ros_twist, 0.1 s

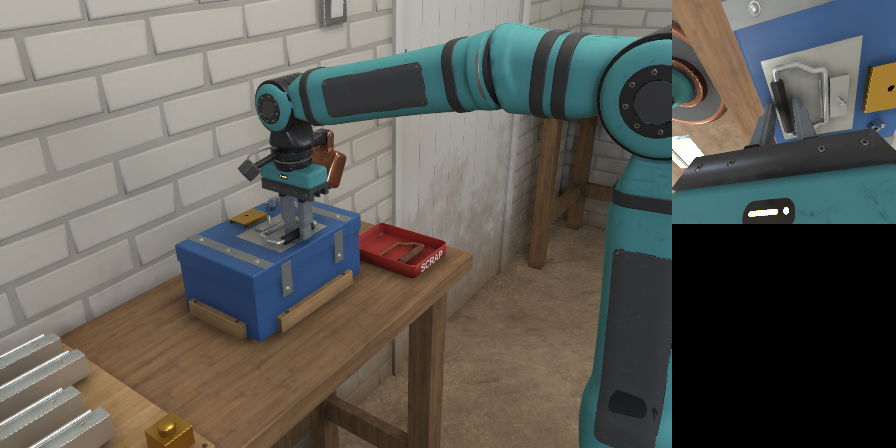R 629 -1 146, 0 0 -100, 100 3 0, 25. Camera -47 669 603, 60 -68 -43, -76 -64 -4

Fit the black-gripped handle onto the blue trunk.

twist: {linear: {x: 0.000, y: 0.000, z: 0.000}, angular: {x: 0.00, y: 0.00, z: 0.00}}
gripper: {position: 0.031}
